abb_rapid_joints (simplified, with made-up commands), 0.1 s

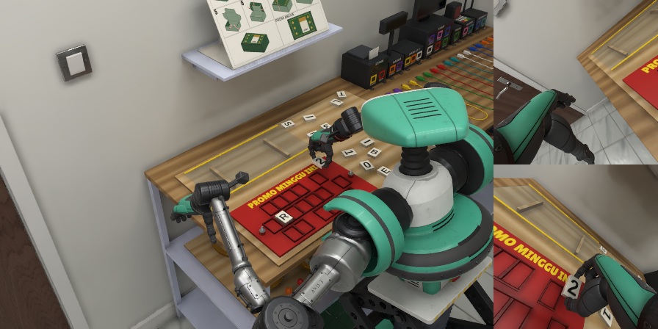R joints 101 48 -80 132 57 -92 82, 460 -84 913, 0 1 -100, 100 -1 0, 25, tips 15 19 124, 14 73 125, 6 45 62, -10 43 56, -22 41 51. L joints 103 108 -70 126 90 -71 20, 419 414 981, -1 0 -100, -100 0 1, 96, tips 15 12 123, 21 -106 124, 4 -106 125, -13 -107 122, -28 -104 102. Torso joints 163. Base. Camera -387 874 1898, 62 -48 -62, -64 -77 -5
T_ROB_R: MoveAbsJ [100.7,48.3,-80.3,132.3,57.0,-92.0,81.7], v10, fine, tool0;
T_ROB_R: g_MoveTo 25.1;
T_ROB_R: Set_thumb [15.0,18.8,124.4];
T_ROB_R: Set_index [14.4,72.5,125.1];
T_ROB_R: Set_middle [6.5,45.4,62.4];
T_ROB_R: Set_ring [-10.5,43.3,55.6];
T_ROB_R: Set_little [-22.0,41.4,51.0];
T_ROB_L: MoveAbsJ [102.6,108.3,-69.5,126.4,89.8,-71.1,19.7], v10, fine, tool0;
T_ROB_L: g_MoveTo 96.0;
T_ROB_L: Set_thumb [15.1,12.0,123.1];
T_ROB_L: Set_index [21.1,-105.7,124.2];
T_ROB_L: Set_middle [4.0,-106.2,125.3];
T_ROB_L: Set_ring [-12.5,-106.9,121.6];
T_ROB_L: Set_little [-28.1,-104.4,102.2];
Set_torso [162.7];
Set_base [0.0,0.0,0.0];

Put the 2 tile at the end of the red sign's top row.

T_ROB_R: MoveAbsJ [100.1,44.6,-81.0,133.8,55.6,-94.7,86.0], v200, fine, tool0;
T_ROB_R: g_MoveTo 9.9;
T_ROB_R: Set_thumb [16.0,33.4,122.1];
T_ROB_R: Set_index [16.2,58.6,122.2];
T_ROB_R: Set_middle [6.5,45.0,62.6];
T_ROB_R: Set_ring [-10.7,43.6,55.4];
T_ROB_R: Set_little [-21.5,41.4,50.9];
